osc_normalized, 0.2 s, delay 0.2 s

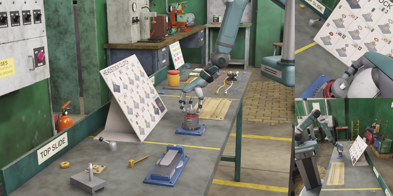R 108 502 86, -16 6 -98, 36 93 -1, 28, tips 15 17 124, 15 77 125, 6 44 72. Base. Camera -1414 890 543, 96 -13 -25, -14 -99 -2

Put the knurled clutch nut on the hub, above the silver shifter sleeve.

[0.072, 0.018, 0.160, 0.001, 0.000, -0.042, 0.41, 0.000, 0.000, 0.000, 0.000, 0.000, 0.000, 0.000, 0.000, 0.000, 0.000, 0.000, 0.000]
